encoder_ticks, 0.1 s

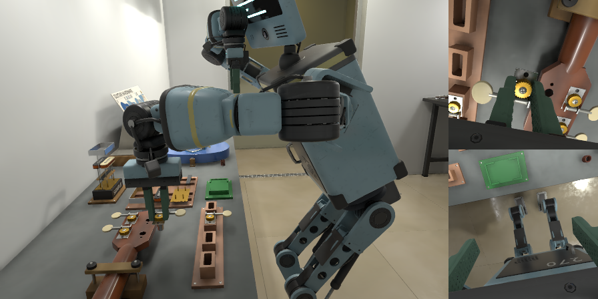R joints 148 9 -72 105 -54 102 -76, 299 17 339, 0 0 -100, 0 -100 0, 110. L joints -39 115 65 96 99 -86 -63, 503 422 114, -1 0 -100, 100 -3 -1, 19. Torso joints 398. Base. Camera 375 1026 430, -3 -96 -28, -100 4 -4
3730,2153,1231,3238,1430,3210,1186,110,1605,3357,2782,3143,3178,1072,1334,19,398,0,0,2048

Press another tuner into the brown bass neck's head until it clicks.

3731,2152,1231,3238,1430,3209,1187,110,1579,3446,2781,3057,3205,1098,1323,0,398,0,0,2048
